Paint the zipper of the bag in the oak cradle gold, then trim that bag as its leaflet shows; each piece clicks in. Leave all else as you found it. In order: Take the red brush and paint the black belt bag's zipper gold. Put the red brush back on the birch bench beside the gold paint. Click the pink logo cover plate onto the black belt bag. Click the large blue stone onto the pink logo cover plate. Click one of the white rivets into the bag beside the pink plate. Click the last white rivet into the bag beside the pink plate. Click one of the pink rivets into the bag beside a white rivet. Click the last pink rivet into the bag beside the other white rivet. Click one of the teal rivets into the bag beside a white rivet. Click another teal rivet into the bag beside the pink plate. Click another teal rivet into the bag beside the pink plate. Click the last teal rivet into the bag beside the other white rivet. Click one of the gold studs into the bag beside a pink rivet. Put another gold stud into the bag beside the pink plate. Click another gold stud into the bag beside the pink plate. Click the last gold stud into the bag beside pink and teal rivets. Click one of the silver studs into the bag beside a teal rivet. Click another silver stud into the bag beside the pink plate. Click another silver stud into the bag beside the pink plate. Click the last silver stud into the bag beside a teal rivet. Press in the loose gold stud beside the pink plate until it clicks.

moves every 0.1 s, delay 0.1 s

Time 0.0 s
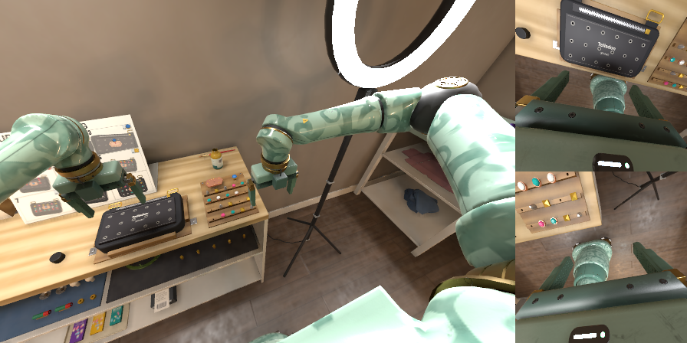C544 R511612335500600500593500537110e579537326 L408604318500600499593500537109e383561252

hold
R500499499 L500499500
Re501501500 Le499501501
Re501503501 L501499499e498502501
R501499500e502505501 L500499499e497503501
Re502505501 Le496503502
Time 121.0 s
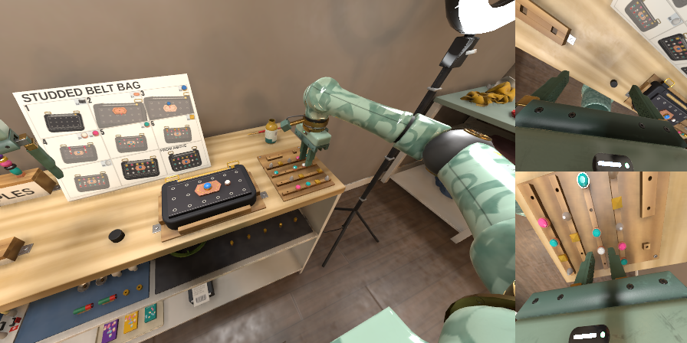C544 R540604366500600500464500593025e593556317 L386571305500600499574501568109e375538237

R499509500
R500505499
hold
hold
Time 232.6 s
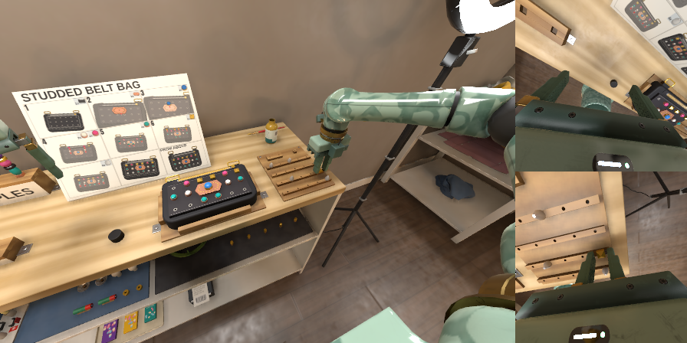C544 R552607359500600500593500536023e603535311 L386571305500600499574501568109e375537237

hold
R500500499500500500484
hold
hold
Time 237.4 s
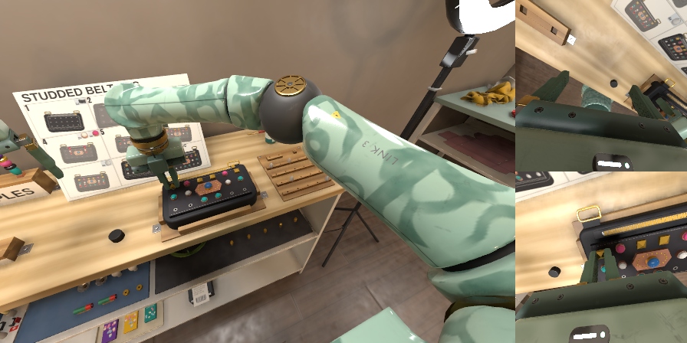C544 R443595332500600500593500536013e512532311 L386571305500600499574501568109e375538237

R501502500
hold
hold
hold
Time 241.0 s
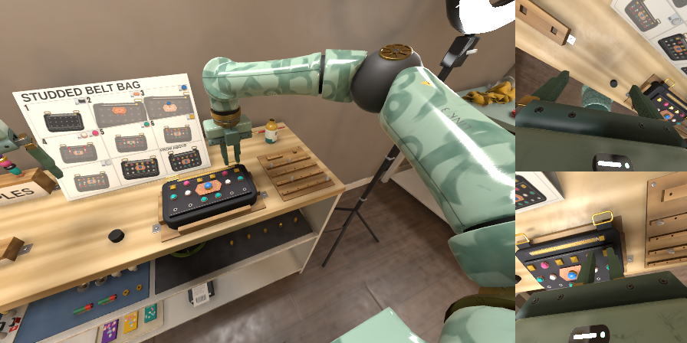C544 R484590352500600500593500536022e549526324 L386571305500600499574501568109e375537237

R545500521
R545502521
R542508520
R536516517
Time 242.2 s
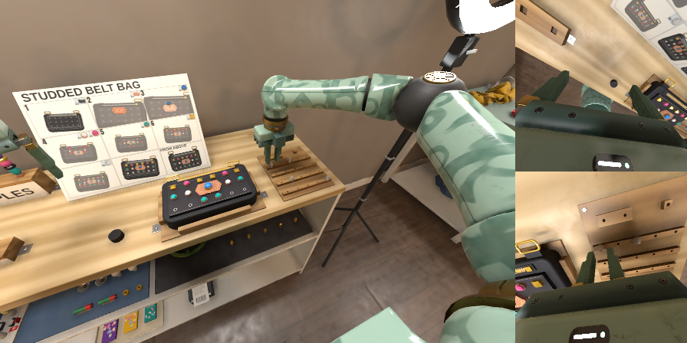C544 R513602365500600500593500536022e571535325 L386571305500600499574501568109e375537237

R500501500
R500506500
R500511501
R500512501
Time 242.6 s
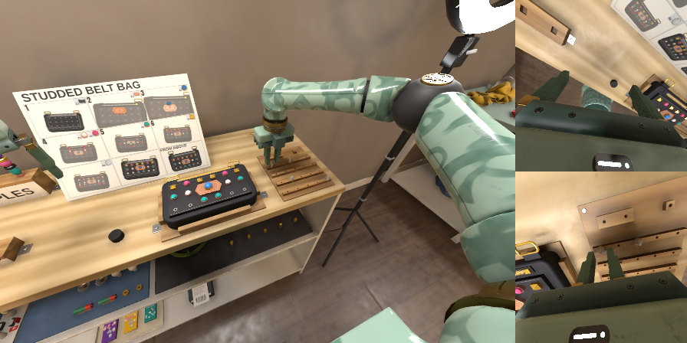C544 R512604365500600500593500536022e571536325 L386571305500600499574501568109e375537237

R500510500
R500505499
hold
hold
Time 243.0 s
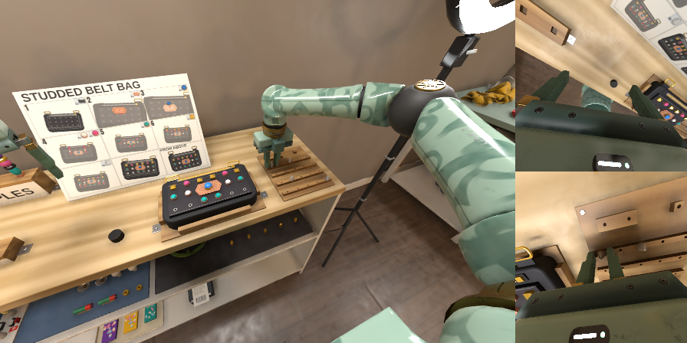C544 R512607366500600500593500536022e570538325 L386571305500600499574501568109e375537237

R501500500500500500485
hold
hold
hold
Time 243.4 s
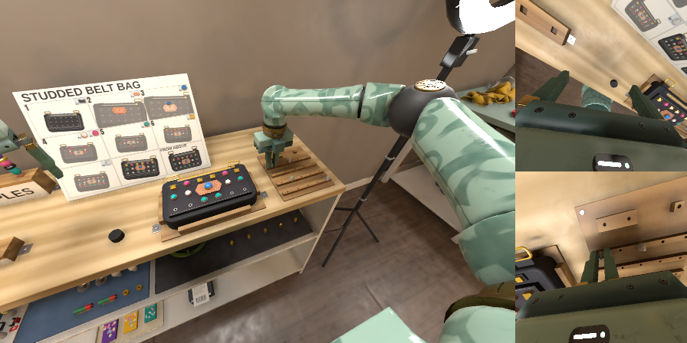C544 R512607366500600500593500536012e570538325 L386571305500600499574501568109e375537237

R500499499
hold
hold
R500494500
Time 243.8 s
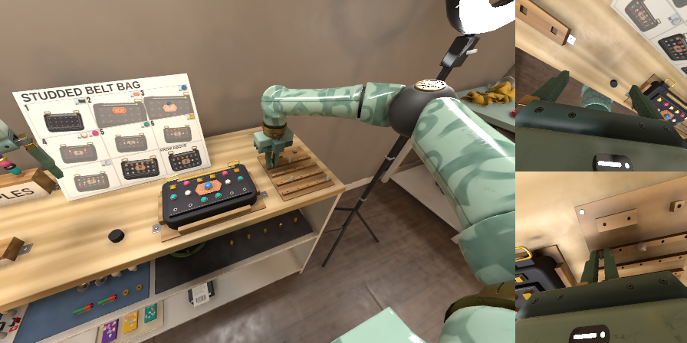C544 R512607365500600500593500536012e570538325 L386571305500600499574501568109e375537237

R500487500
R500479499e500486499
R500472498
R497464493
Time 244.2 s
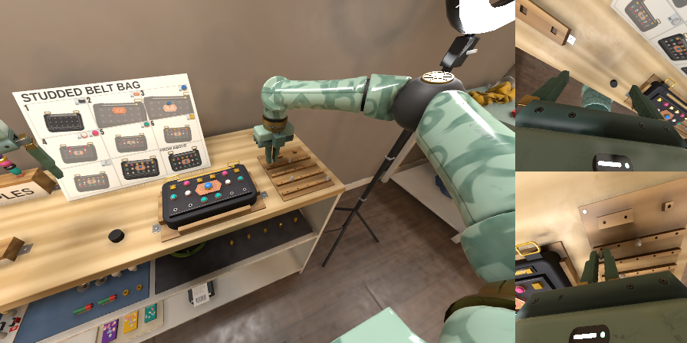C544 R512601365500600500593500536012e571535325 L386571305500600499574501568109e375538237

R492461485
R485470474
R479481464
R477491460
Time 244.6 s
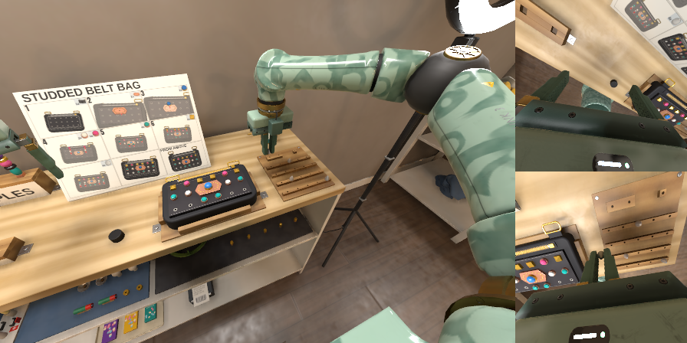C544 R507587357500600501593500536012e571526324 L386571305500600499574501568109e375538237

R476497458499500500500
R475500457
R477501460
R482505467
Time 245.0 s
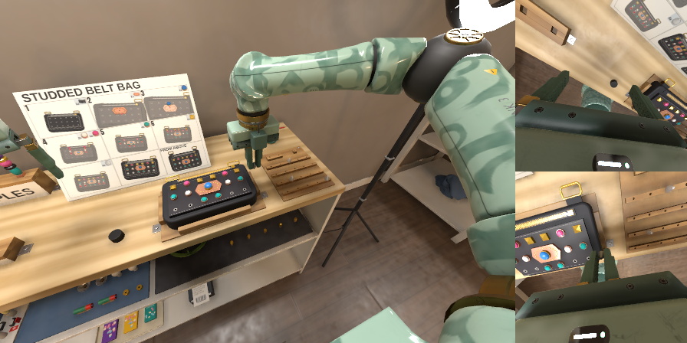C544 R496586339500600501593500536012e567522323 L386571305500600499574501568109e375538237

R488508478
R493509488
R498507496
R500506499
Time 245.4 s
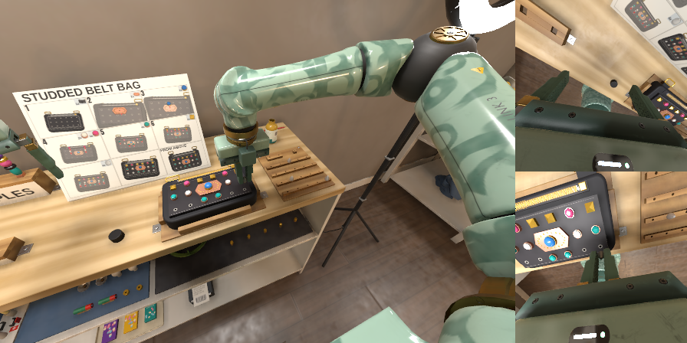C544 R492589331500600500593500536012e562521324 L386571305500600499574501568109e375538237

R501505500
hold
R500500500
hold
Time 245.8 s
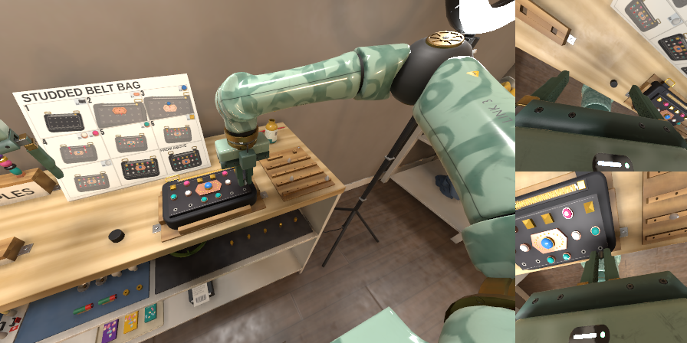C544 R492591331500600500593500536012e562522324 L386571305500600499574501568109e375538237

hold
R500504499
R499509499
R499510500
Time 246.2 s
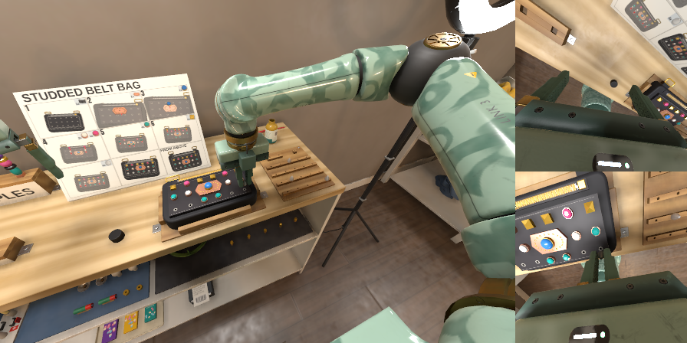C544 R491593331500600500593500536012e562524324 L386571305500600499574501568109e375538237

R500508500
R500506499
R500504499
R500502500
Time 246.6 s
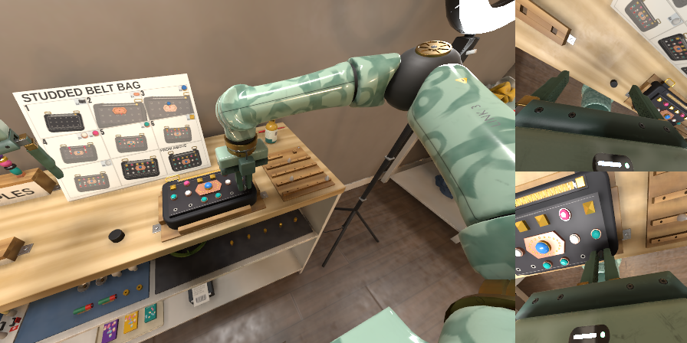C544 R491596331500600500593500536012e561525325 L386571305500600499574501568109e375538237

hold
hold
R501503499
R501507499
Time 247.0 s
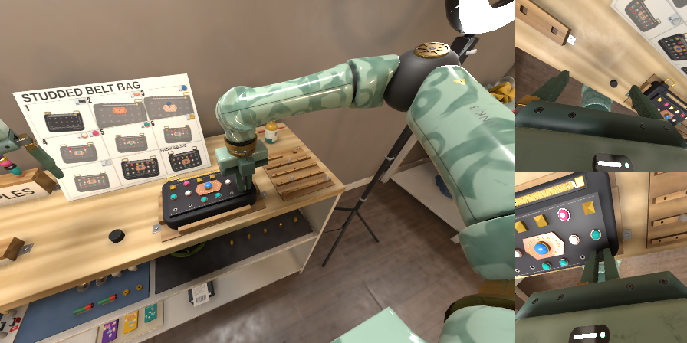C544 R491596331500600500593500536012e561526325 L386571305500600499574501568109e375538237

R500507500
R500509500
hold
R500506500
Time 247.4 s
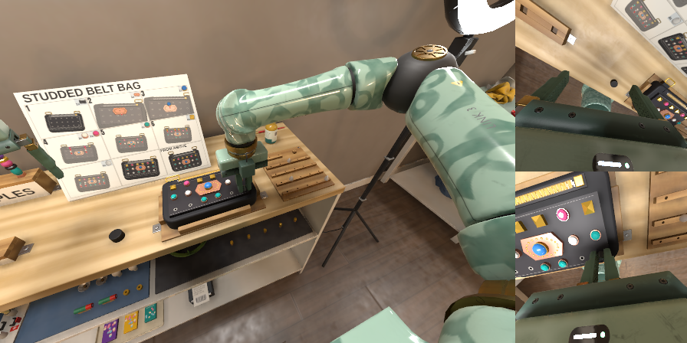C544 R491597332500600501593500536012e561527325 L386571305500600499574501568109e375538238

R500501499
R500496499
R500495499
hold
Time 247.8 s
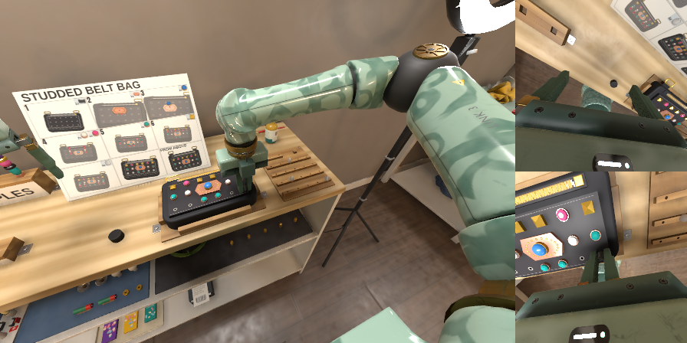C545 R491597331500600500593500536012e561526325 L386571305500600499574501568109e375538237

hold
hold
R501500500
R501501500500500500510
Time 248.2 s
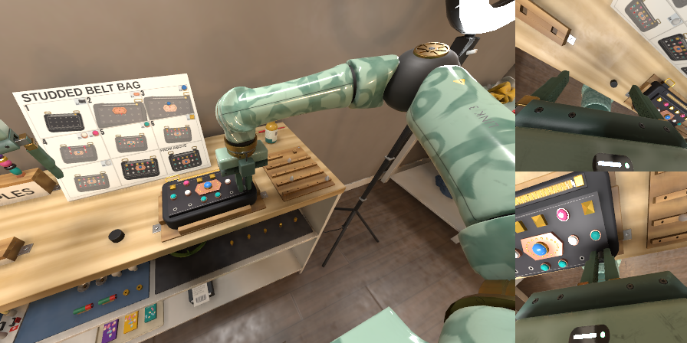C544 R491597331500600500593500536012e561526325 L386571305500600499574501568109e375538237

R500501500500500500506
hold
R500499499
hold
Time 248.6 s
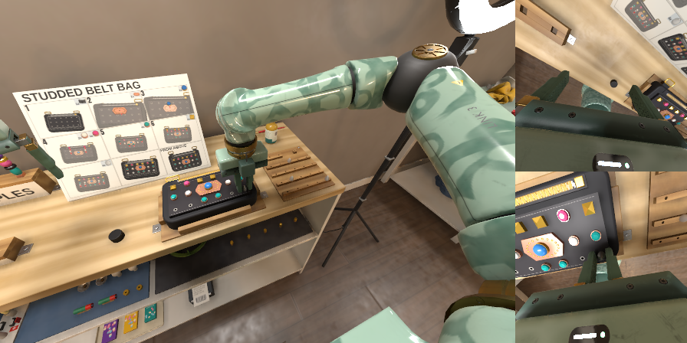C544 R491597331500600500593500536018e561526325 L386571305500600499574501568109e375538237

hold
hold
R502488500
R505477502500500500504
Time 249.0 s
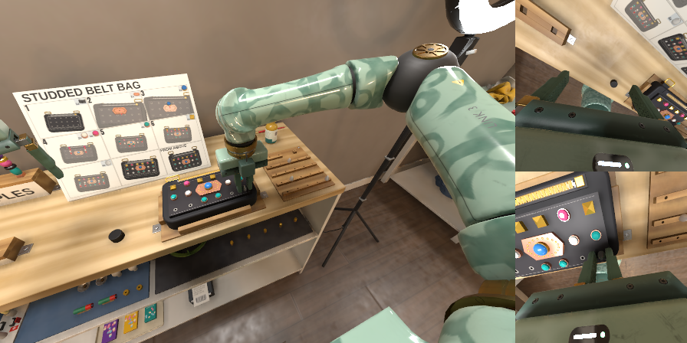C544 R491596331500600500593500536018e561526325 L386571305500600499574501568109e375538237

R519481509
R534491517
R542498521
R543500522
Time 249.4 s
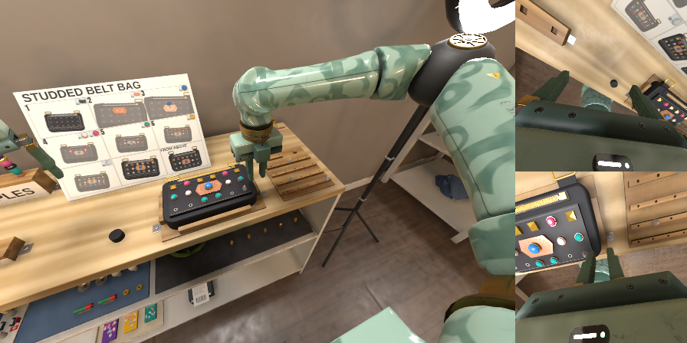C544 R504590338500600500593500536022e574523323 L386571305500600499574501568109e375538237

R542500521
R541502521
R539509520
R533517517
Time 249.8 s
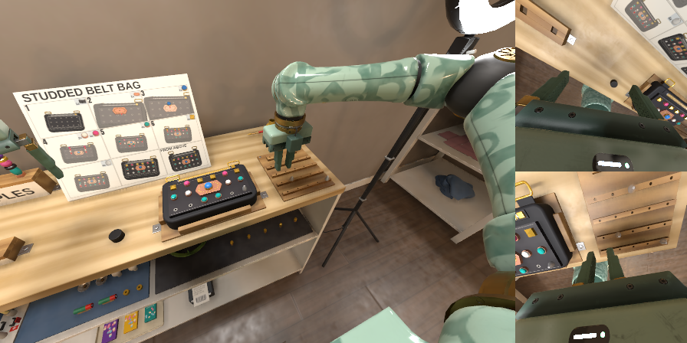C544 R522592347500600500593500536022e588528319 L386571305500600499574501568109e375538237

R520521510
R509522504
R502516501
R500509500
